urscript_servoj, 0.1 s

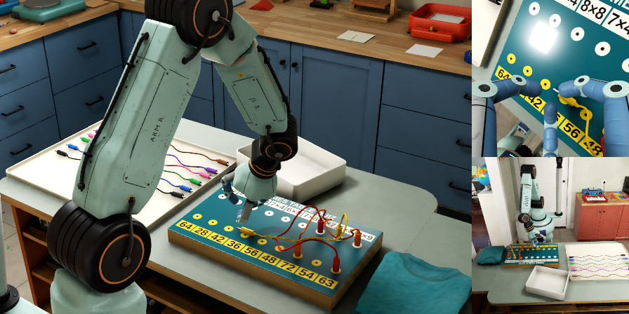R joints 10 20 123 52 38 36, 403 42 893, 12 44 -89, 3 -90 -44, 24, tips 0 -20 132, 17 10 132, -17 10 132. Torso joints 248. Base. Camera -538 -620 1669, 71 51 -49, 57 -82 -2
servoj([0.1736, 0.3408, 2.1481, 0.9080, 0.6598, 0.6216])
rq_move(213)
set_thumb([0.000, -0.020, 0.132])
set_index([0.017, 0.010, 0.132])
set_middle([-0.017, 0.010, 0.132])
set_torso([0.248])
set_base([0.000, 0.000, 0.0000])

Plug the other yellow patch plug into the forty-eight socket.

servoj([0.2022, 0.3741, 2.1552, 0.9703, 0.6765, 0.7403])
rq_move(212)
